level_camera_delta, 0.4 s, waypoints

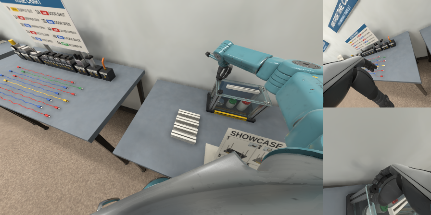R 381 430 583, 1 100 0, 90 -1 44, 25, tips 14 26 124, 24 65 125, 6 66 125. L -480 178 142, 0 100 0, 34 0 -94, 96, tips 15 12 123, 21 -106 124, 4 -106 125. Base. Head -20 52. Camera 1391, 0 79 62, 100 0 0

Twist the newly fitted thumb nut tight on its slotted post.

R500499498499428501510t501495500i500506500m500506500 L500500500 B500500500
